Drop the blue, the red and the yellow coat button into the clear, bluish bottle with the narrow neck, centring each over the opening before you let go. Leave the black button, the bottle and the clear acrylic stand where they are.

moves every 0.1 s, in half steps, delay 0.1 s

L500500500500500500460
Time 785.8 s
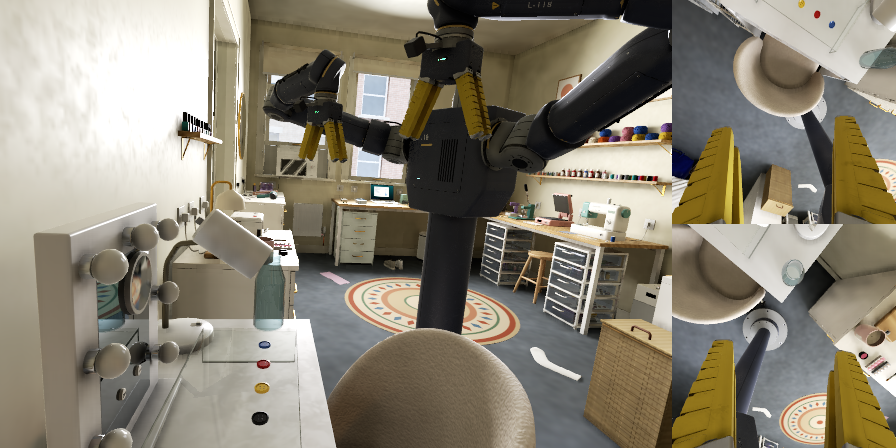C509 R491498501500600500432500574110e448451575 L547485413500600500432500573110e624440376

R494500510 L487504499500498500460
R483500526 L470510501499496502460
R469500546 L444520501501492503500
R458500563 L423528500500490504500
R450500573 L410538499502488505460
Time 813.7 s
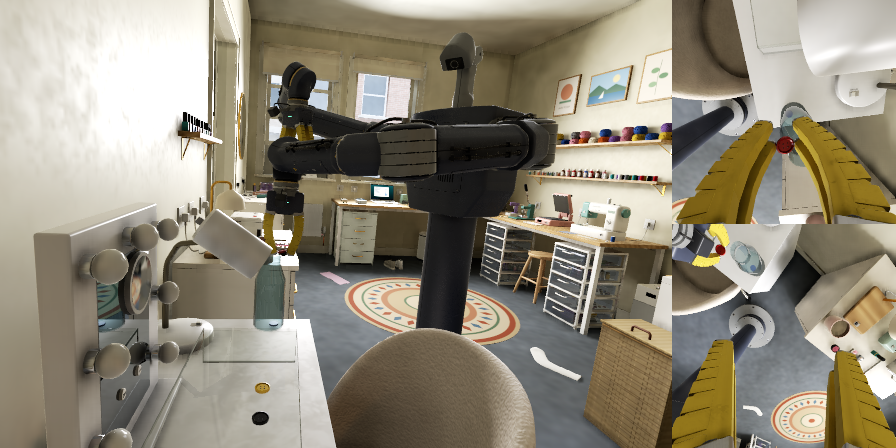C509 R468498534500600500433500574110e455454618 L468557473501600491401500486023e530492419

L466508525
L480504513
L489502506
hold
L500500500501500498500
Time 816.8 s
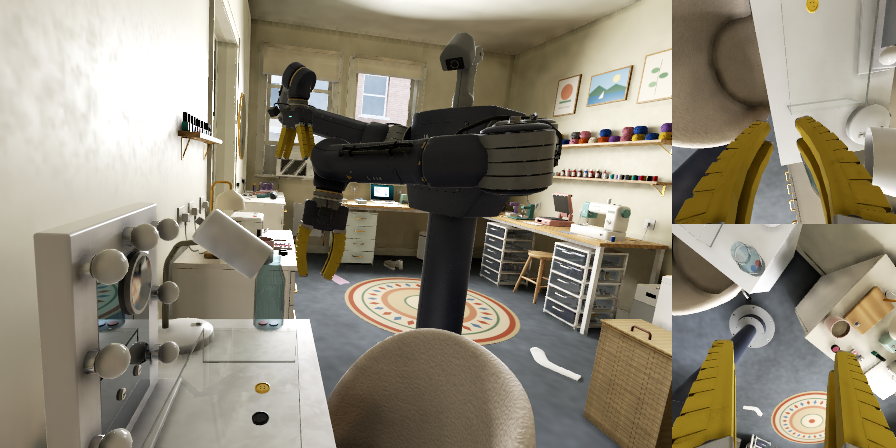C509 R469498534500600500433500574110e455454618 L496560425489599491402488487031e571493382

L513524391498500506500
L503528394498500506500
L494532396500500506500
L480536398500500506500
L470540402500500506500
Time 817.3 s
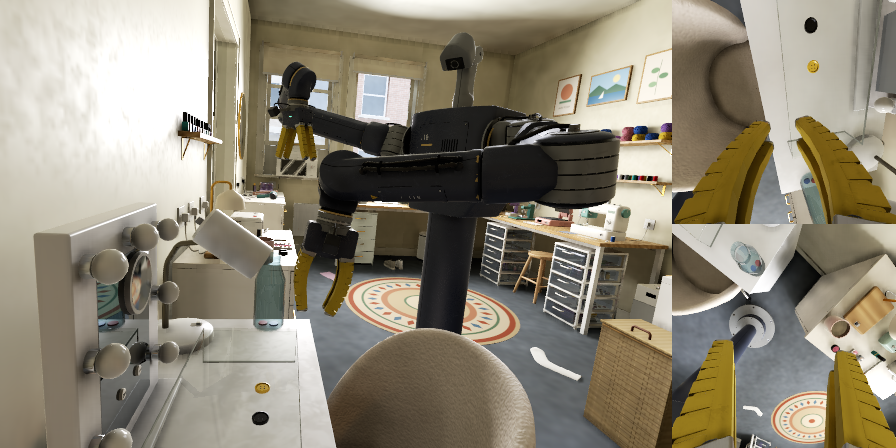C509 R469498534500600500433500574110e455454618 L495567399485598491402484488031e585496377

L454544411497500507500
L444548420497500507500
L439544437498500506500
L442540451500500506500e460534525
L452530468e465530523
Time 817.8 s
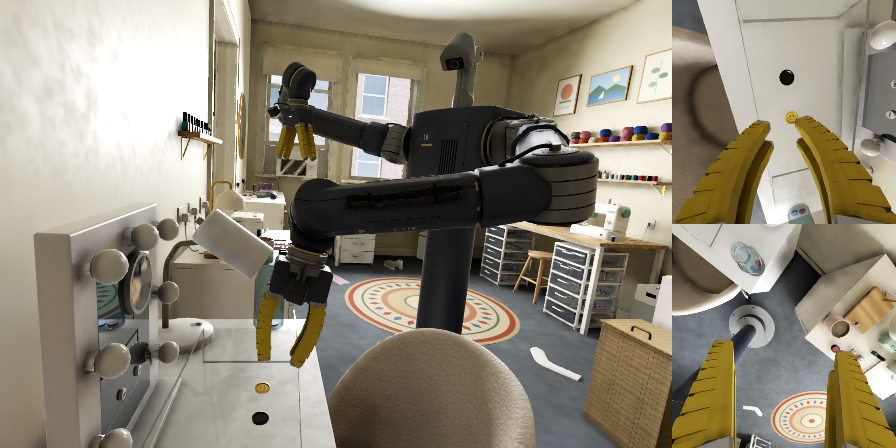C509 R468498534500600500433500574110e455454618 L481578380480598491403479488031e578504381

L464522482498500506500
L477510493
L488506497
hold
hold
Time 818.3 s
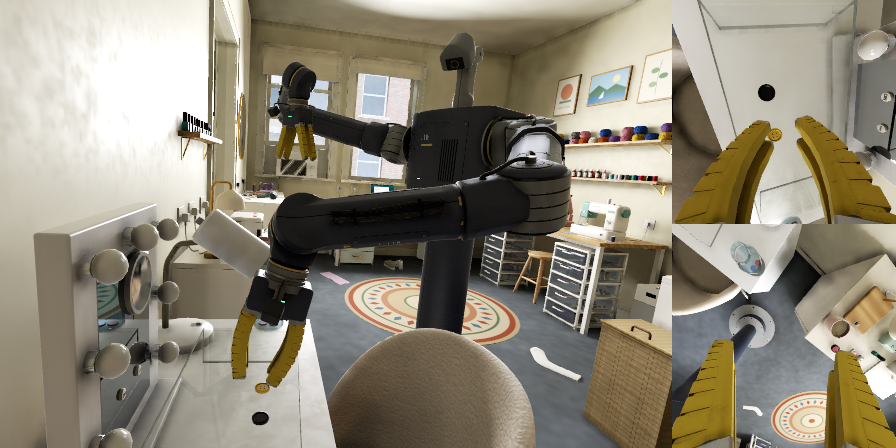C509 R468498534500600500433500574110e455454618 L476582377478597490403477488031e574507384

hold
hold
L489510500
L479518498
L478522500
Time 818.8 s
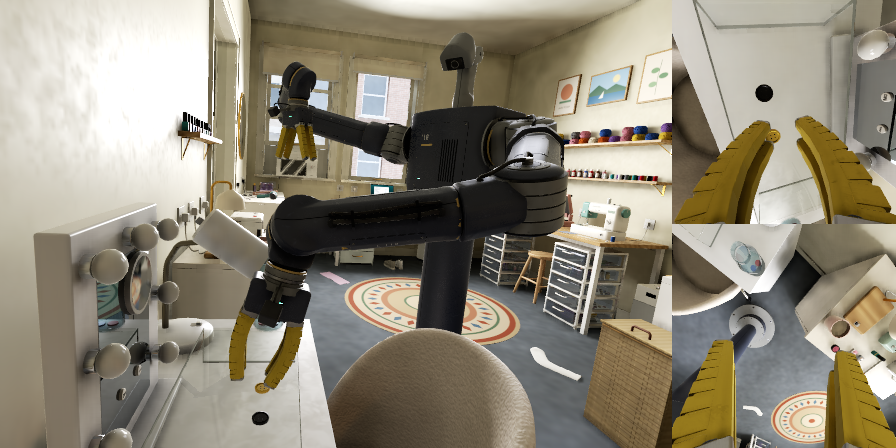C509 R468498534500600500433500574110e455454618 L474584377478597490404477488031e571508385

L486522499
L491518501
L496514499
L500508500
L503506499
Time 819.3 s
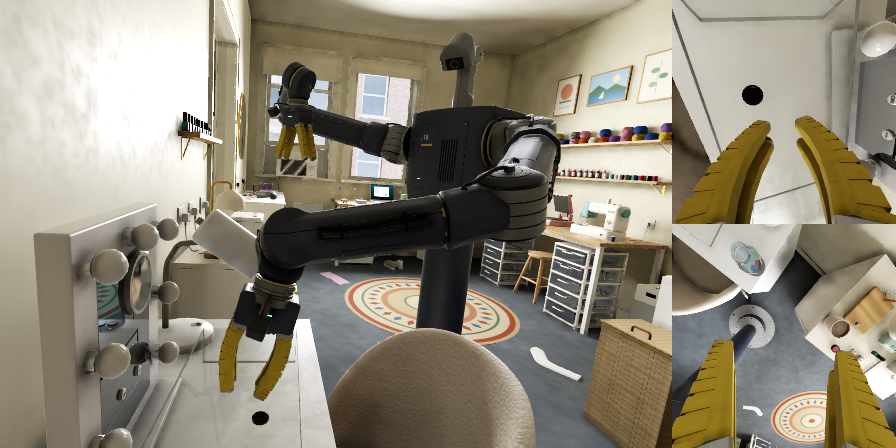C509 R469498534500600500433500574110e455454618 L472587377478597490404477488031e569510388

L508506501
L516508502
L527508502
L533508502
L539508505
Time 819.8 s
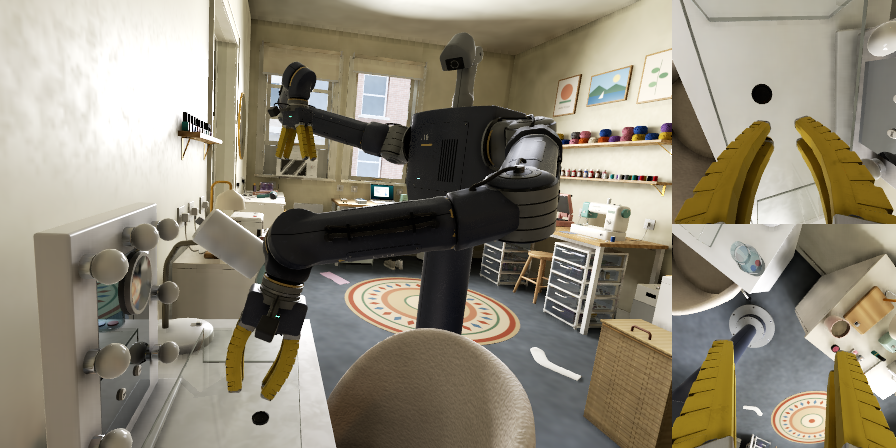C509 R469498534500600500433500574110e455454618 L477588377478597490404477488030e573510385

L543508504
L541508505
L535510503
L525510503
L514508501
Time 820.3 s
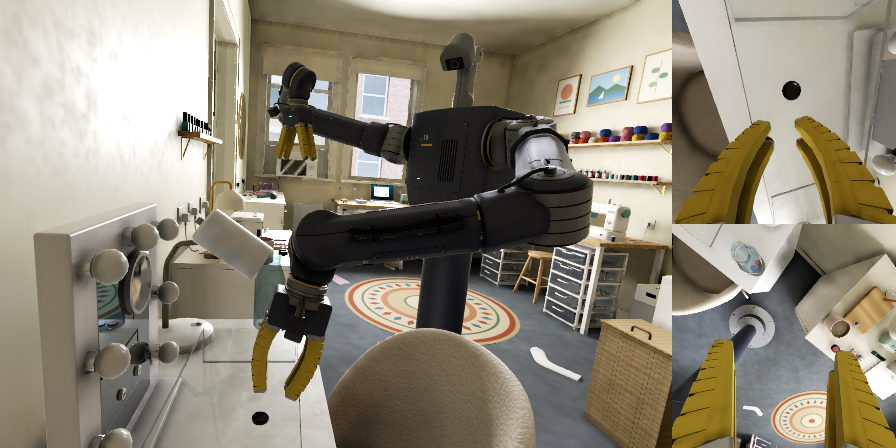C509 R469498534500600500433500574110e455454618 L485588378477597490404476488030e582510381

L508500501
L506492500
L513490501498500499500
L522490504
L528498507498498499500
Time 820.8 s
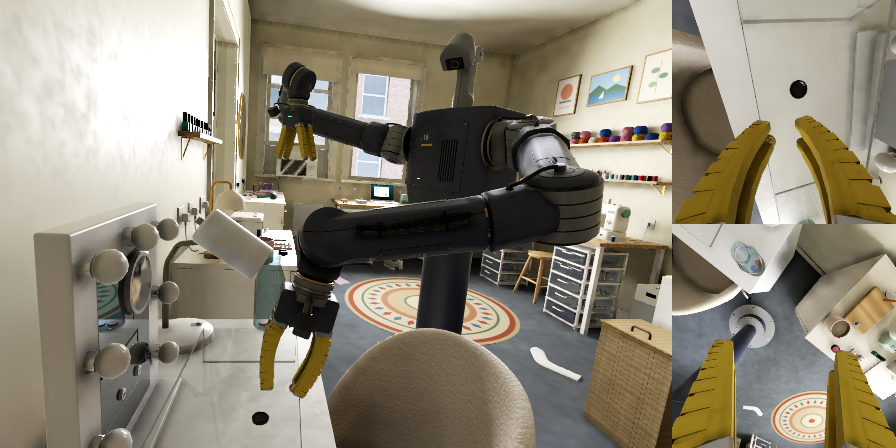C509 R468498534500600500433500574110e455454618 L488586379478597490403477488031e584508380

L526506506498498499500
L518508503
L508506501
hold
hold
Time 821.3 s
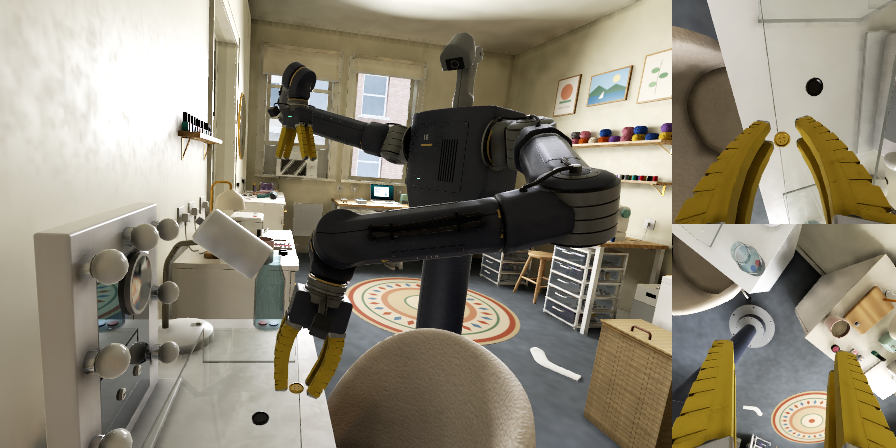C509 R468498534500600500433500574110e455454618 L492587380478597489403477487031e588509378

L500500500
hold
L500502500
L500508500
L500516500
L498518499
L498516499
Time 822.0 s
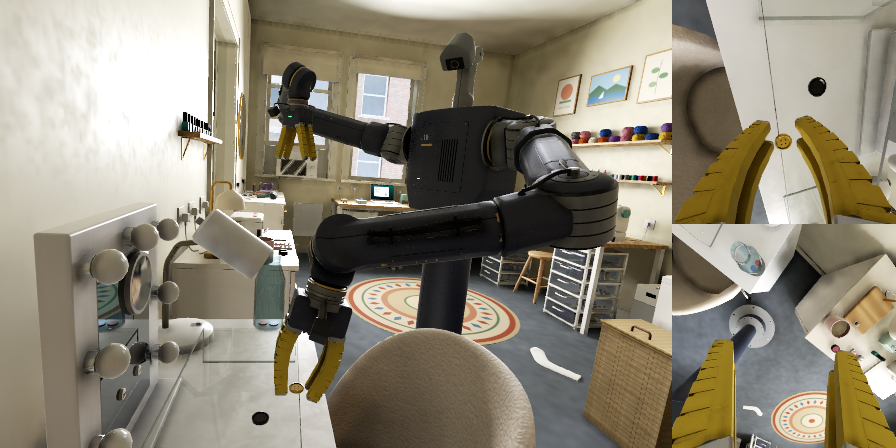C509 R468498534500600500433500574110e455454618 L492590379479597489403477487031e587510379

L500512500
L502508501
hold
L500504500
L500504500499500497489
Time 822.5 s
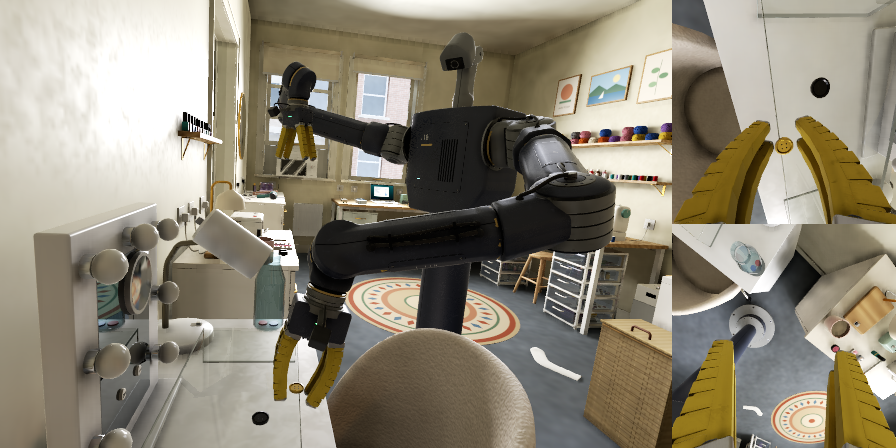C509 R468498534500600500433500574110e455454618 L491591379478597489404477487031e587511379

hold
hold
hold
hold
hold
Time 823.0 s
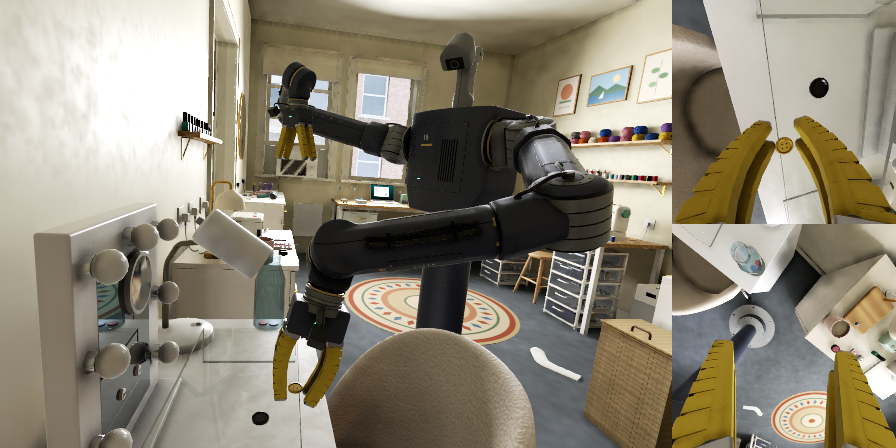C509 R468498534500600500433500574110e455454618 L491591379479597488403477487024e587511379

hold
hold
L504504501500500500496
L504502501
L502498501
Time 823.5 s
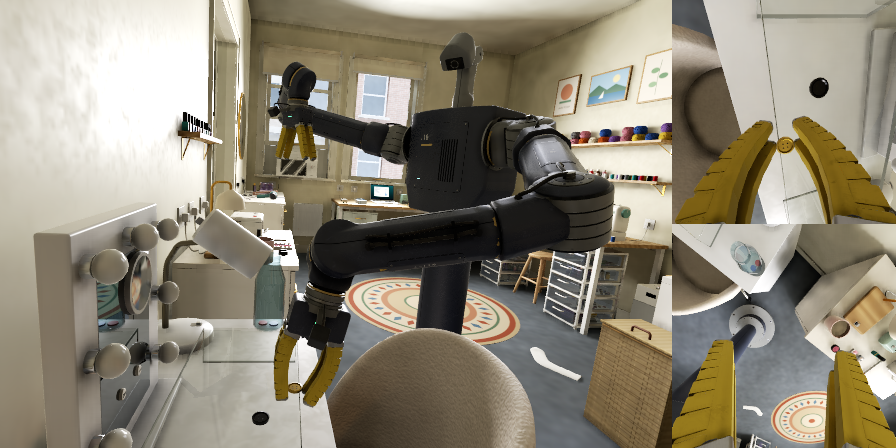C509 R469498534500600500433500574110e455454618 L492591380478597488404477487024e587511379

L500490500
L498482499
L494478498
L488478497
L487482499
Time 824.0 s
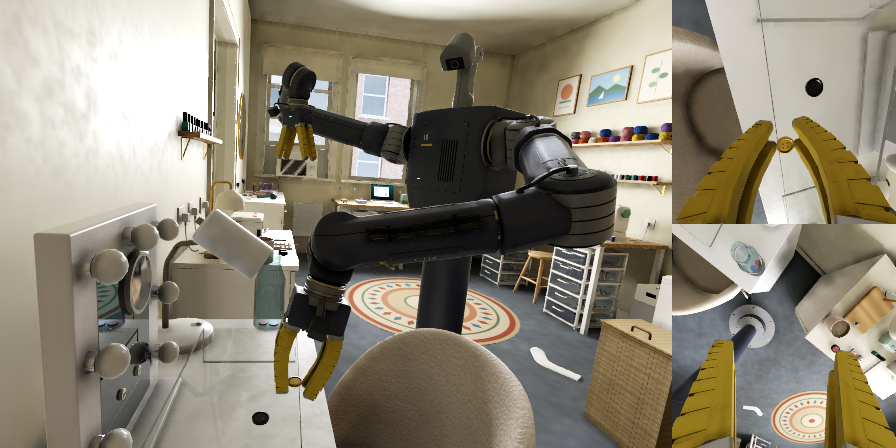C509 R468498534500600500433500574110e455454618 L490587379479597488403477487024e586508379

L492488499
L498494499
hold
hold
hold
L511486511501500498500
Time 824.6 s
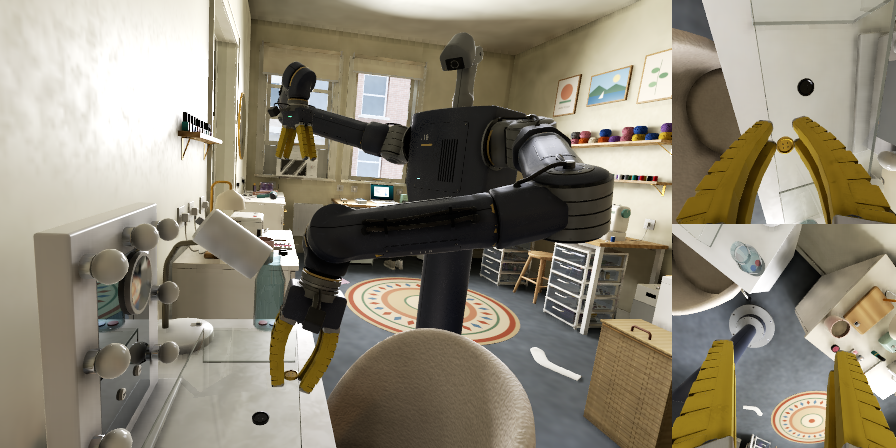C509 R468498534500600500433500574110e455454618 L489585379479597488403477487024e586507379

L521472523
L530456544501500496500
L534448561500500494500
L530444576501500492500
L524446587503500493500e490476498
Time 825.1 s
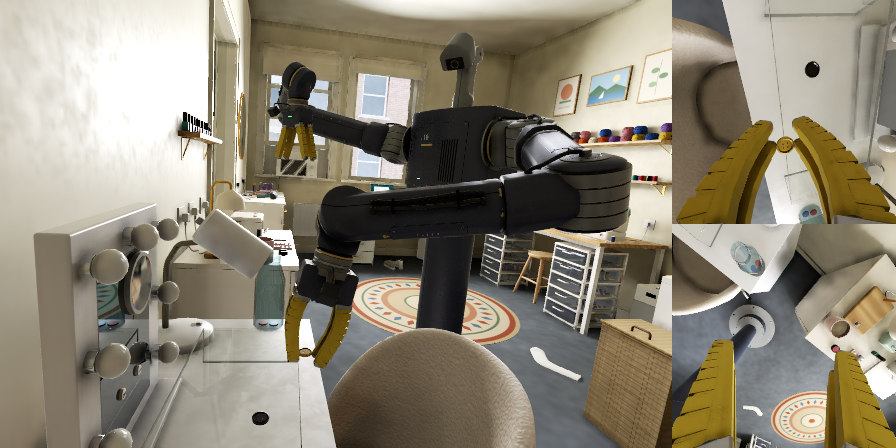C509 R468498534500600500433500574110e455454618 L496575390481597488403480487024e589500376

L514450594503500493500
L507456597501500492500
L494462601501500492500
L487466603503500493500
L481470602503500493500
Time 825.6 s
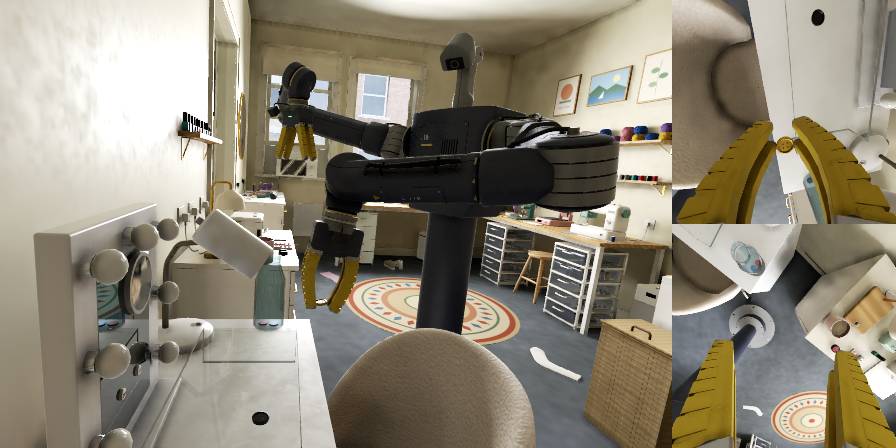C509 R468498534500600500433500574110e455454618 L498563415487599489402486487024e578495379

L475476602502502494500
L467480599500502494500
L464484597500500494500e415498550
L457486597502500494500
L452490595502500494500
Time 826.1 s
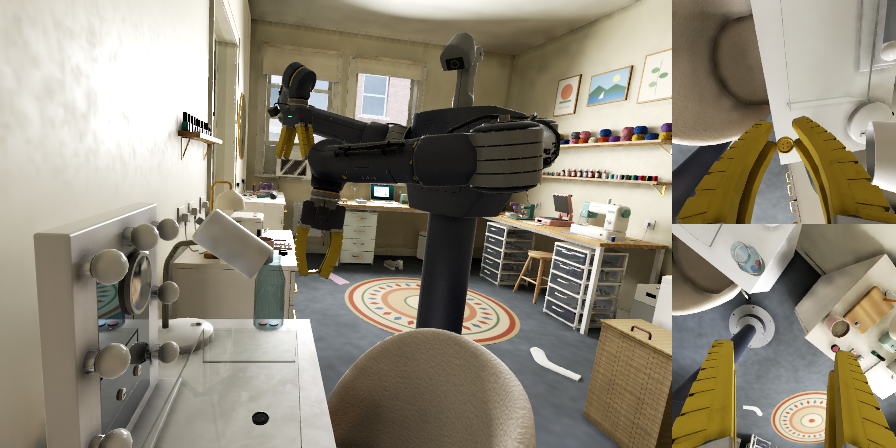C509 R468498534500600500433500574110e455454618 L489557444493599490401492487024e557493391

L447494591502500494500
L443498589502500494500
L436500585500500496500e423504579
L432502580500500496500e426506583
L435506571501500496500e437506578
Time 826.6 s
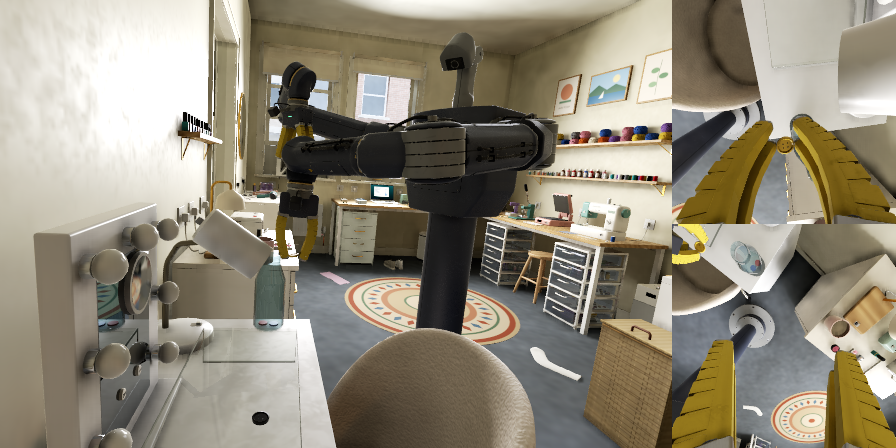C509 R469498534500600500433500574110e455454618 L476557465498600491401497487024e535493411

L441508556501500498500e451504569
L455508538501500498500
L466506525
L480502513
L491502507
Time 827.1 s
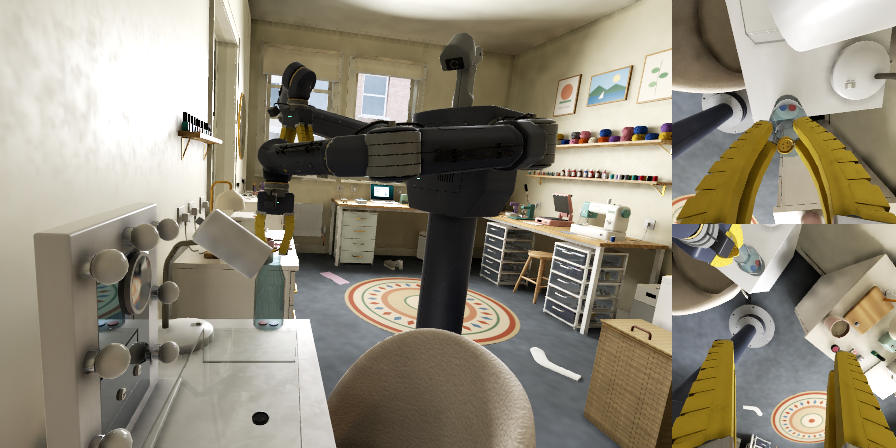C509 R468498534500600500433500574110e455454618 L463558477501600491401500487024e527493425

hold
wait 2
L500498500500500500510
L500500500500500500506
hold
L500500500
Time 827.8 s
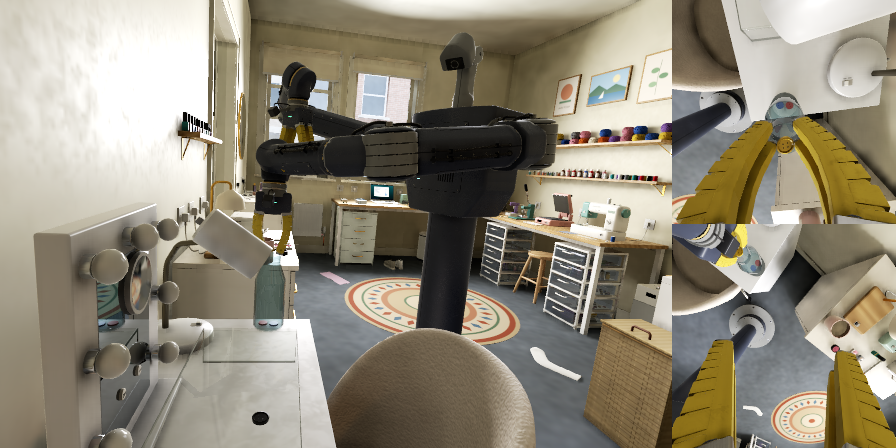C509 R468498534500600500433500574110e455454618 L463559477501600491401500487026e526493425

hold
hold
hold
hold
hold
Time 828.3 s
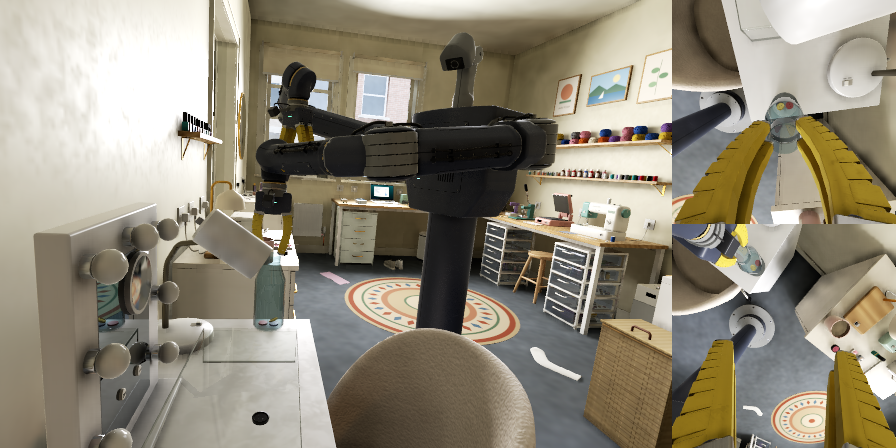C509 R468498534500600500433500574110e455454618 L463558477501600491401500487031e526493425

hold
hold
L500484500500500500539
L500466500
L500446500
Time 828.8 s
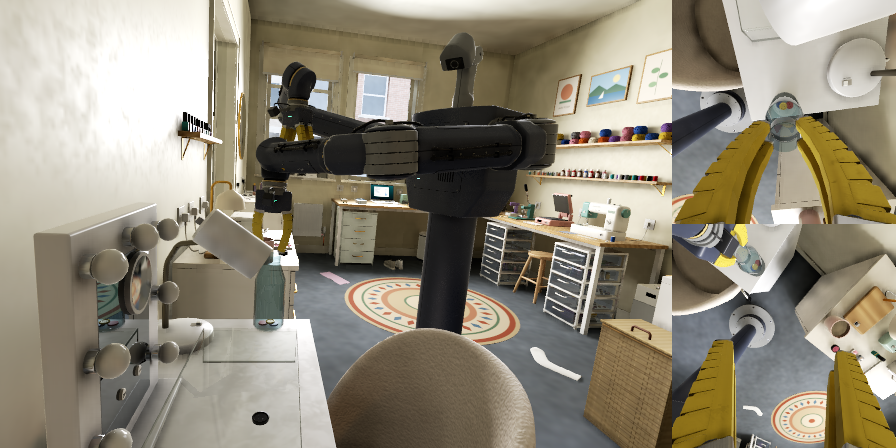C509 R469498534500600500433500574110e455454618 L463554477501600491401500487034e526491425

L500434500
L500426500e499452497
L500430500e498456499
L500444500e497462501
L499458497e499470502
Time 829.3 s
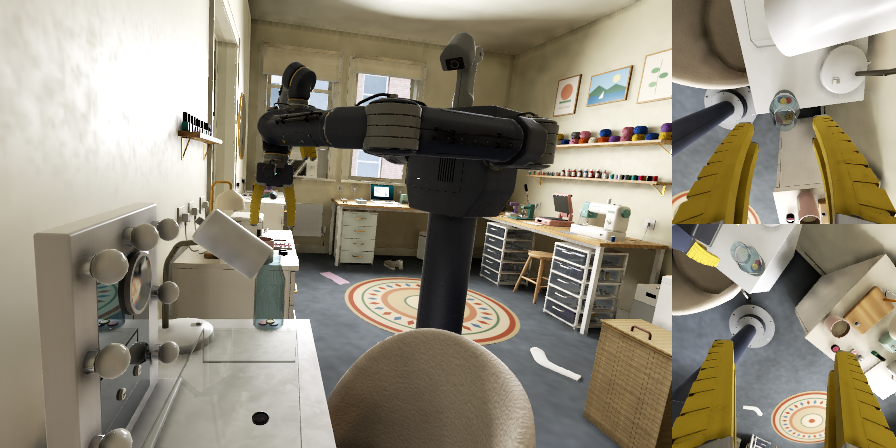C509 R468498534500600500433500574110e455454618 L463538477501600491401499487071e526479424

L500472500
L500482500
hold
hold
L500500500
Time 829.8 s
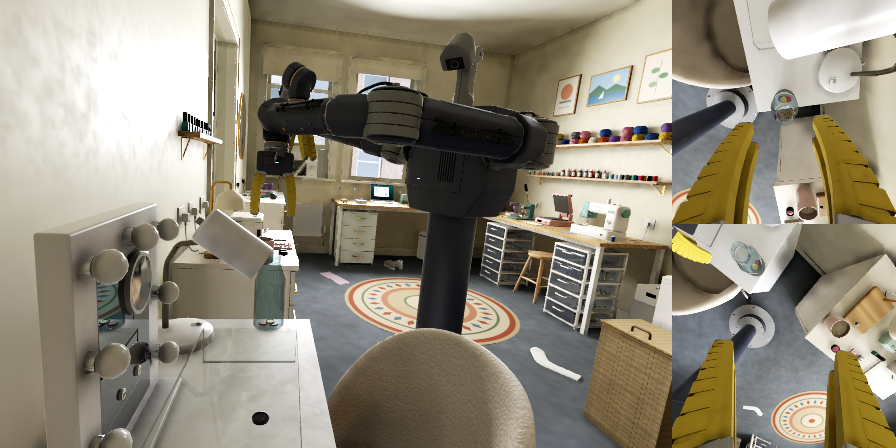C509 R468498534500600500433500574110e455454618 L463534477501600491401500487071e526476424

hold
hold
hold
hold
hold
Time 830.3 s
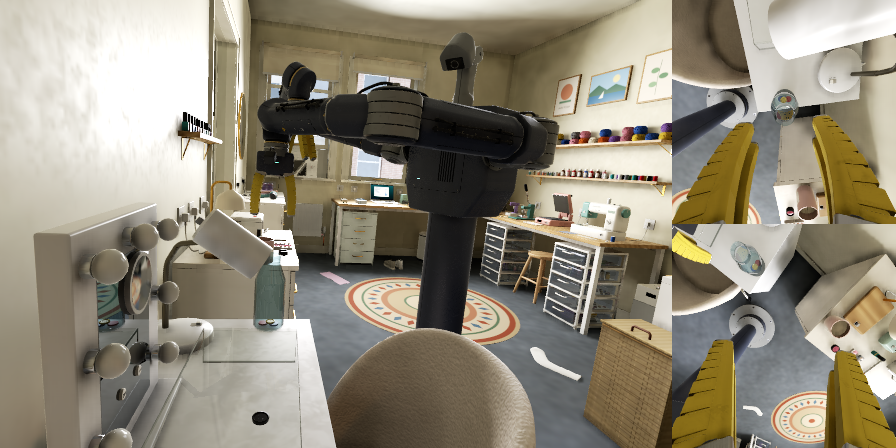C509 R468498534500600500433500574110e455454618 L463534477501600491401500487071e526476424

hold
hold
hold
hold
hold
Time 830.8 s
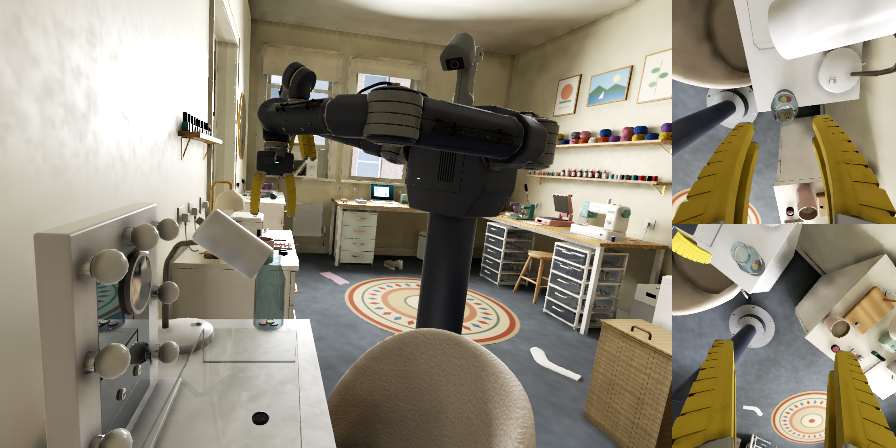C509 R468498534500600500433500574110e455454618 L463534477501600491401500487071e526476424

done
